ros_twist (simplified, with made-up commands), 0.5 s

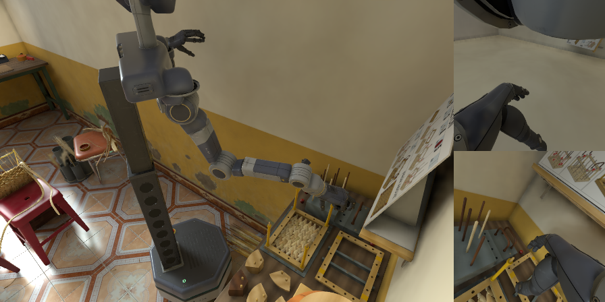R 545 -505 186, 20 -5 -98, 87 -44 20, 76, tips 15 3 125, 24 94 126, 6 96 125, -10 40 66, -22 39 60. L 279 318 601, 89 -2 -45, -35 58 -73, 96, tips 15 12 123, 21 -106 124, 4 -106 125, -13 -107 122, -28 -104 102. Base. Camera -33 -979 980, 25 75 -62, 94 -35 -5

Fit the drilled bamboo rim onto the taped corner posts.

right_twist: {linear: {x: -0.054, y: -0.098, z: -0.139}, angular: {x: 0.12, y: 0.21, z: -0.66}}
right_gripper: {position: 0.039}
right_thumb: {thumb_x: 0.000, thumb_y: 0.030, thumb_z: 0.000}
right_index: {index_x: 0.000, index_y: -0.036, index_z: -0.001}
right_middle: {middle_x: 0.000, middle_y: -0.043, middle_z: 0.000}
right_ring: {ring_x: 0.000, ring_y: 0.000, ring_z: 0.000}
right_little: {little_x: 0.000, little_y: 0.000, little_z: 0.000}
left_twist: {linear: {x: 0.000, y: -0.001, z: 0.000}, angular: {x: 0.00, y: 0.00, z: 0.00}}
left_gripper: {position: 0.096}
left_thumb: {thumb_x: 0.000, thumb_y: 0.000, thumb_z: 0.000}
left_index: {index_x: 0.000, index_y: 0.000, index_z: 0.000}
left_middle: {middle_x: 0.000, middle_y: 0.000, middle_z: 0.000}
left_ring: {ring_x: 0.000, ring_y: 0.000, ring_z: 0.000}
left_little: {little_x: 0.000, little_y: 0.000, little_z: 0.000}
cmd_vel: {linear: {x: 0.000, y: 0.000}, angular: {z: 0.000}}
